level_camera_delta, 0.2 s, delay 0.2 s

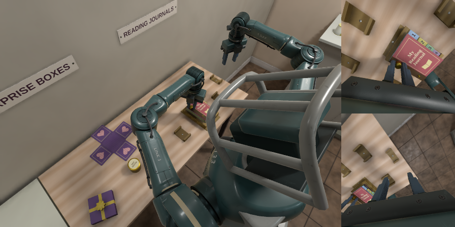R 295 644 779, 2 100 1, 92 -2 40, 51. L 95 748 564, 1 100 0, 92 -1 -39, 17. Base. Camera 822, -1 82 57, 100 1 0

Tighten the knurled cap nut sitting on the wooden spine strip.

R500500500 L500500500499402500515
